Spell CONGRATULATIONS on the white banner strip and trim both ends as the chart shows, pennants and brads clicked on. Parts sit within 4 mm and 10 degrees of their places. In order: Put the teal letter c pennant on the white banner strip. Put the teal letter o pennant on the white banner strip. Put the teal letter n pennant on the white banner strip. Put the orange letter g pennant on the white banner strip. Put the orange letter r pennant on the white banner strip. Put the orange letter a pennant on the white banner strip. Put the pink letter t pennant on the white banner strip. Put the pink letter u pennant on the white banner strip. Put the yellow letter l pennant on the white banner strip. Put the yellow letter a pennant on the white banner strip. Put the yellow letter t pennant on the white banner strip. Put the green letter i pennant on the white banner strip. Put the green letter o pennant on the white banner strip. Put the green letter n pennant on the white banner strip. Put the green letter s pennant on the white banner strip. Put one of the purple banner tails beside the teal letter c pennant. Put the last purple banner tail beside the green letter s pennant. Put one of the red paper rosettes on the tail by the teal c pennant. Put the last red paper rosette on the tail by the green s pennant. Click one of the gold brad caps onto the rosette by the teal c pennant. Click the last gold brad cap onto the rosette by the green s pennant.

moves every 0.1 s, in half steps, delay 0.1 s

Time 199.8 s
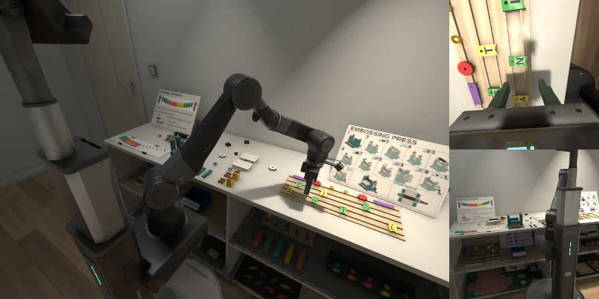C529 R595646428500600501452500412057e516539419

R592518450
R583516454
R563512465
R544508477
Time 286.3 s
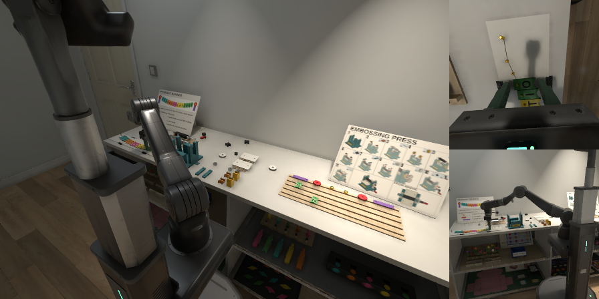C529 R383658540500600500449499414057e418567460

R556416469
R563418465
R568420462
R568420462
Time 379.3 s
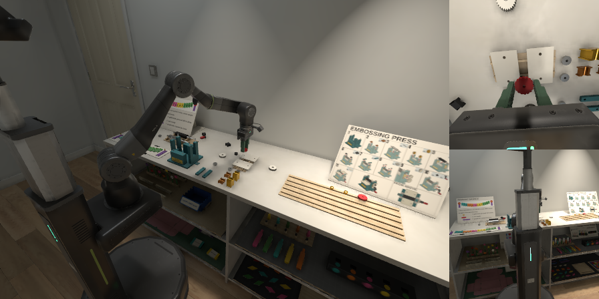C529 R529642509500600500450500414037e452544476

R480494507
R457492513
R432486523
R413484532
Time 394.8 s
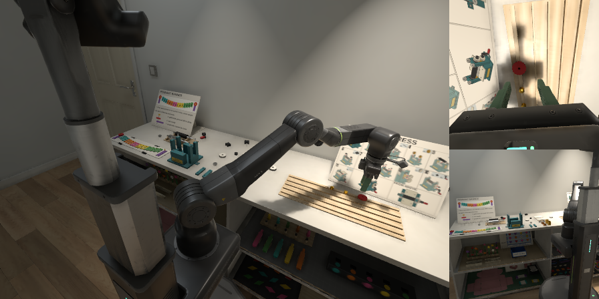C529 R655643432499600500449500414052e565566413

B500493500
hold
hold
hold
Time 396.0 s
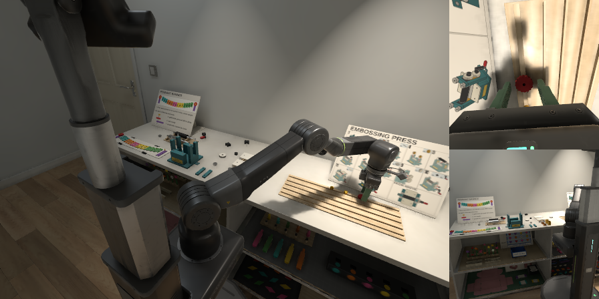C529 R660658433500600500450500414052e572574413

R496504499
hold
R498498499500500500460
R498498499500500500460
R498498499500500500460
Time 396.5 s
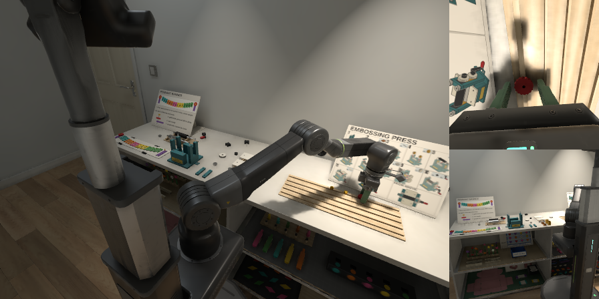C529 R659659433500600500450500413052e572575414

hold
hold
R498496499500500500462
R498494499
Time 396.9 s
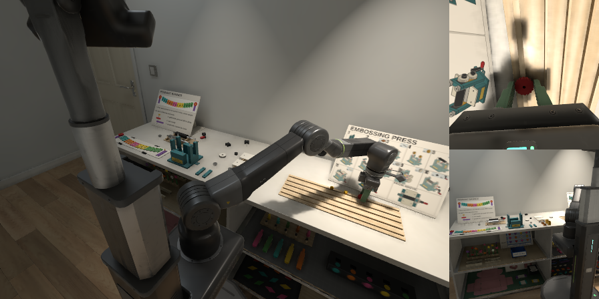C529 R659659433500600500450500413037e572575414

R498484499
R496470499
R496462499
R498466499
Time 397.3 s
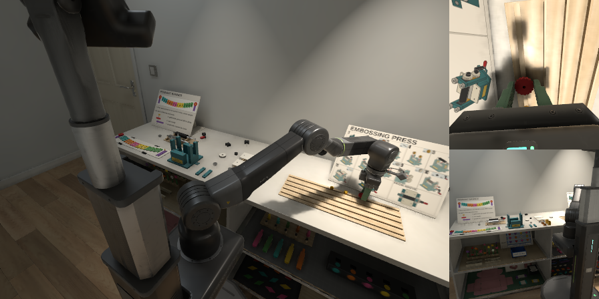C529 R659656433500600500450500413037e572574413

R498478501
hold
hold
hold
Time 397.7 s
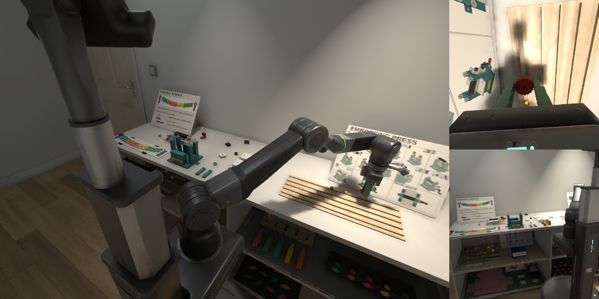C529 R659652433499600500450500413037e571572413

R482496491
R466494487499500498500
R455490498
R446490515
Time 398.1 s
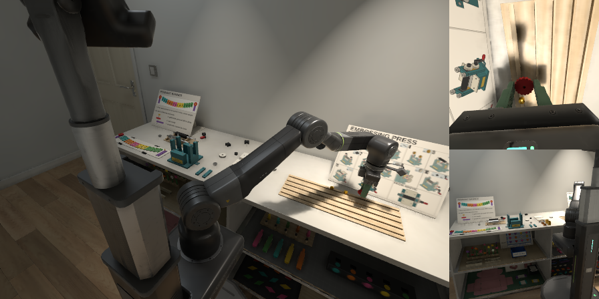C529 R655651431501600500450500413037e568567412

R430488531
R414484543
R404482551
R401484552
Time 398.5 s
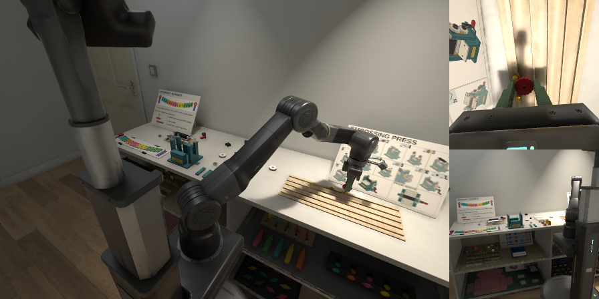C529 R639649439501600500450500413037e559554415

R401484552
R403484553
R403484553
R401484554
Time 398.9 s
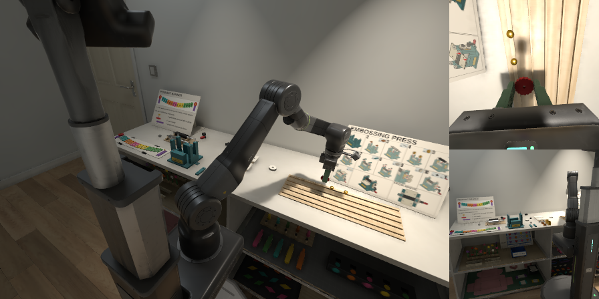C529 R618646451501600499450500414037e545542419

R401482554
R401482552
R401484552
R401484552
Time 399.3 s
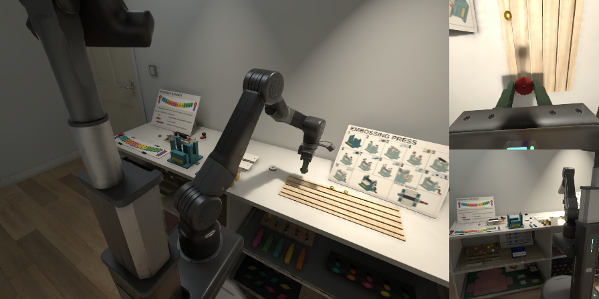C529 R596642463501600499450500414037e531534422

R403484553
R403484553
R401484552
R401484552
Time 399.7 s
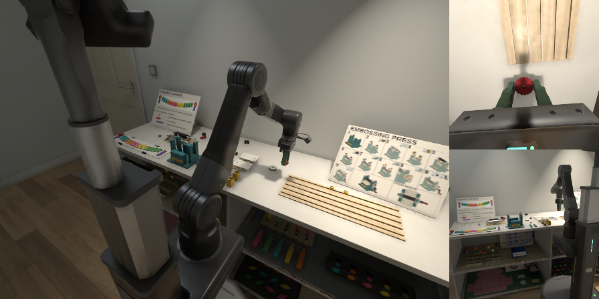C529 R575639475501600499450500414037e518529424

R403484553
R403486553
R402484550501500502500
R402484550
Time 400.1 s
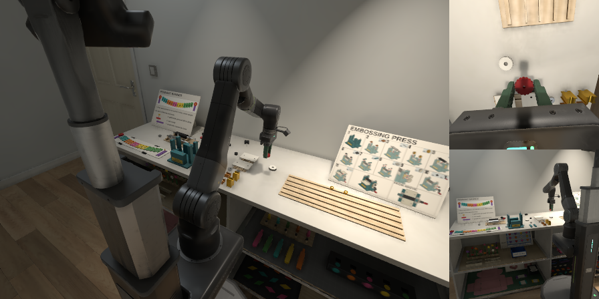C529 R554636486501600499450500414037e507526426

R403484553
R403484553
R403484553
R404484551
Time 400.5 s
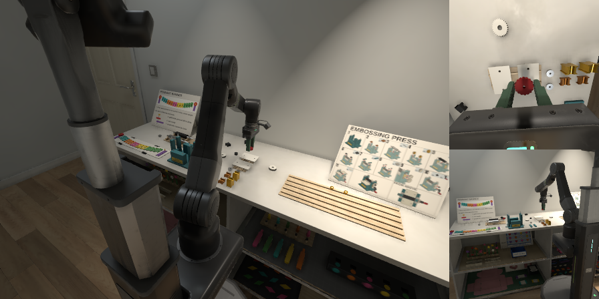C529 R532633498500600499450500414037e497525428

R404486551
R404486551
R405484553
R404484551
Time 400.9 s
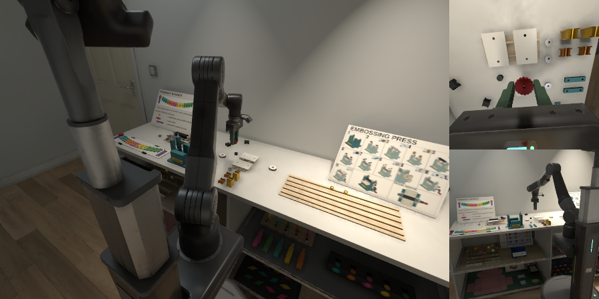C529 R511630510500600500450500414037e488526432

R404484551
R404484551
R405486553
R405484553
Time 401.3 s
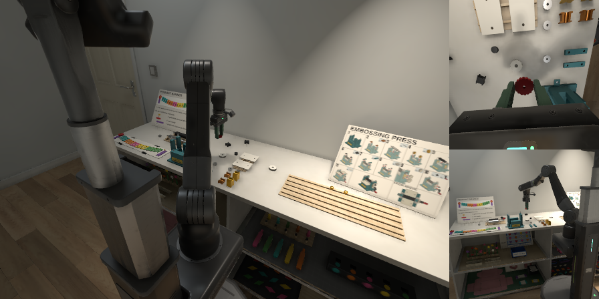C529 R490627522500600500450500414037e478529437

R405484551
R405484551
R405484551
R405484551
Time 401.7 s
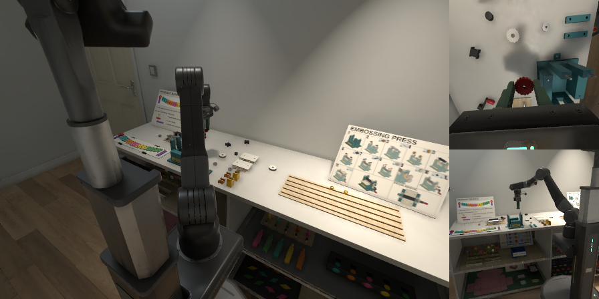C529 R469624534500600499450500414037e469536445

R405486551
R404486549
R400486539
R398488524
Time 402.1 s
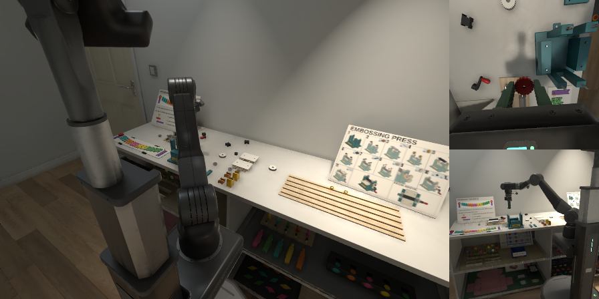C529 R447621545500600499450500414037e459546453

R407492506
R422502489
R432528476
R436556468
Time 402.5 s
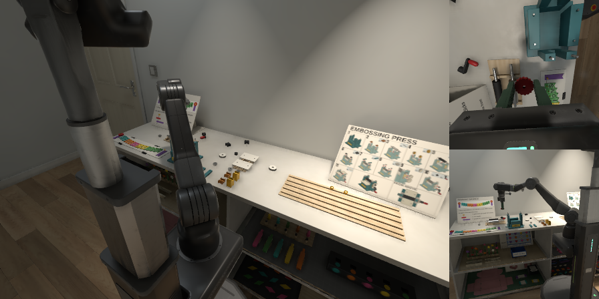C529 R428621546500600500450500414037e448553456

R443576464
R451586460
R457588459
R465582462
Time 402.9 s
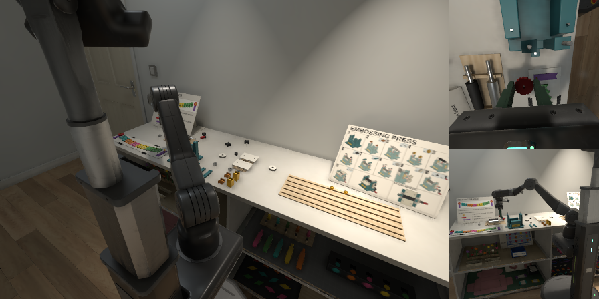C529 R416638538500600500450500414037e442554453

R475564469
R483542477
R493518488
R499504496
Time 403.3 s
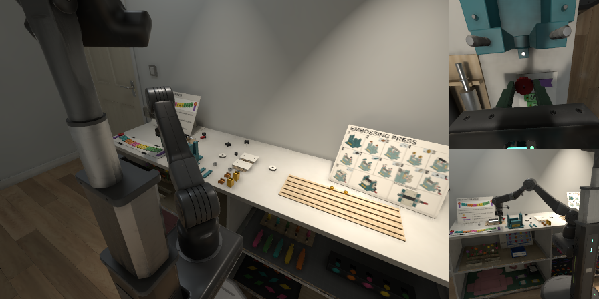C529 R411651533500600500450500414037e437555452

hold
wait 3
R503498497
hold
hold
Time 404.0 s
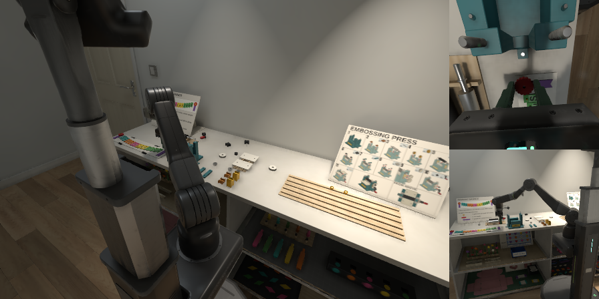C529 R411651533500600500450500414037e437555452

hold
R489502503
R477506508
R477514510
R483520508
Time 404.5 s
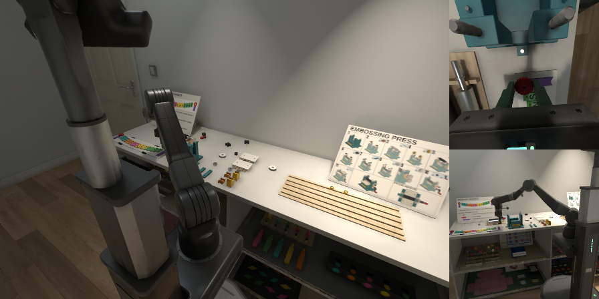C529 R408652534500600500450500414037e436557453

R491520502
R496516499
R501514498
R501516498
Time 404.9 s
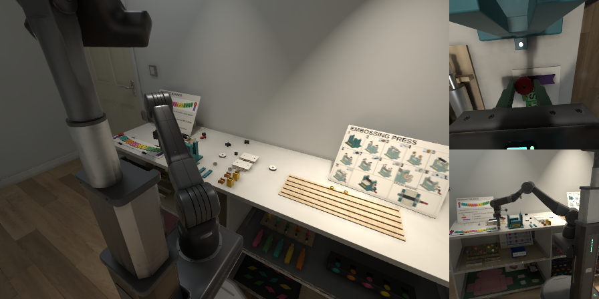C529 R406657535500600500450500414037e434561455

R501516498
R501514498
hold
hold
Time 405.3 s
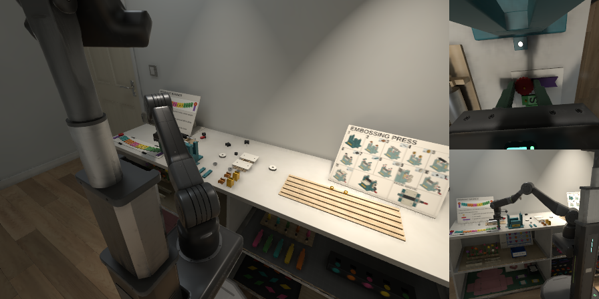C529 R406660535500600500450500414037e434563455

hold
R501498498500500500512
hold
hold
hold
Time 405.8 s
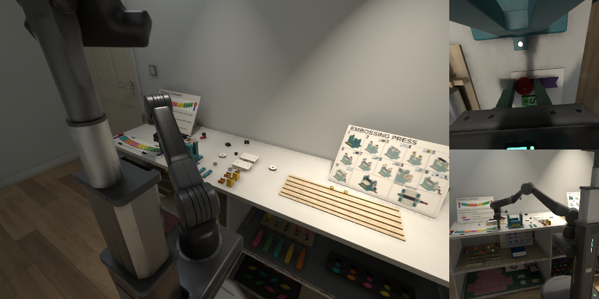C529 R406661535500600500450500414037e433563455

hold
hold
R501494498
R503480497
R503458497
